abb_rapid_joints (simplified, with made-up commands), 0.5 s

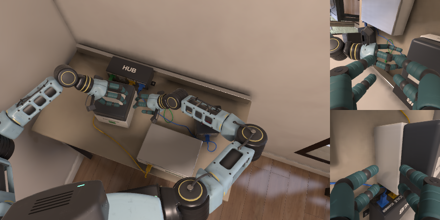R joints 59 62 -82 103 98 -35 -39, 502 -147 91, 29 63 -72, 30 65 70, 33, tips 19 -18 131, 19 31 133, -19 31 133, -19 -17 131. L joints 78 22 -79 79 115 -66 -57, 488 -72 230, -19 -68 -70, 18 68 -71, 30, tips 19 23 131, 19 -23 131, -19 -23 131, -19 23 131. Torso joints 731. Base. Camera 75 -167 1084, 36 -7 -93, -19 -98 0
T_ROB_R: MoveAbsJ [58.5,61.7,-82.1,103.0,97.6,-35.2,-39.1], v10, fine, tool0;
T_ROB_R: g_MoveTo 32.9;
T_ROB_R: Set_thumb [18.9,-17.7,131.4];
T_ROB_R: Set_index [18.6,31.4,132.9];
T_ROB_R: Set_middle [-18.6,31.1,133.4];
T_ROB_R: Set_ring [-18.6,-17.3,131.0];
T_ROB_L: MoveAbsJ [78.5,21.9,-79.4,78.5,114.8,-66.1,-56.6], v10, fine, tool0;
T_ROB_L: g_MoveTo 30.1;
T_ROB_L: Set_thumb [18.7,23.3,131.2];
T_ROB_L: Set_index [18.6,-23.0,131.0];
T_ROB_L: Set_middle [-18.6,-23.1,131.3];
T_ROB_L: Set_ring [-18.6,22.9,131.2];
Set_torso [731.4];
Set_base [0.0,0.0,0.0];

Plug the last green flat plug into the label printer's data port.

T_ROB_R: MoveAbsJ [72.1,53.7,-83.8,84.0,94.7,-66.3,-38.2], v200, fine, tool0;
T_ROB_R: g_MoveTo 30.4;
T_ROB_R: Set_thumb [18.9,-22.7,131.4];
T_ROB_R: Set_index [18.6,23.6,131.5];
T_ROB_R: Set_middle [-18.6,23.4,131.3];
T_ROB_R: Set_ring [-18.6,-23.5,131.0];
T_ROB_L: MoveAbsJ [77.3,8.4,-81.7,72.6,109.0,-59.8,-50.2], v200, fine, tool0;
T_ROB_L: g_MoveTo 30.3;
T_ROB_L: Set_thumb [18.7,22.9,131.8];
T_ROB_L: Set_index [18.6,-22.8,131.6];
T_ROB_L: Set_middle [-18.6,-22.7,131.3];
T_ROB_L: Set_ring [-18.6,23.2,131.3];
Set_base [0.0,-0.1,0.0];
